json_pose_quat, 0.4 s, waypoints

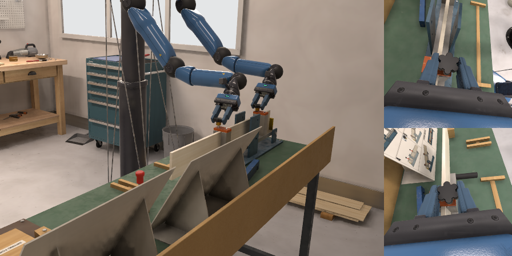R 642 -347 212, 7 -81 -58, -100 -8 -1, 37. L 647 14 206, -2 -77 -64, -100 3 0, 37. Base. Camera 1413 -1732 634, -52 81 -28, 83 55 3
{"right": {"position": [0.642, -0.347, 0.212], "rotation": [0.305, 0.652, -0.605, 0.339], "gripper": 0.037}, "left": {"position": [0.647, 0.014, 0.206], "rotation": [0.304, 0.632, -0.649, 0.295], "gripper": 0.037}, "base": [0.000, 0.000, 0.000]}

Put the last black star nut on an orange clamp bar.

{"right": {"position": [0.643, -0.348, 0.207], "gripper": 0.027}, "left": {"position": [0.647, 0.012, 0.205], "rotation": [0.304, 0.633, -0.648, 0.295], "gripper": 0.027}}
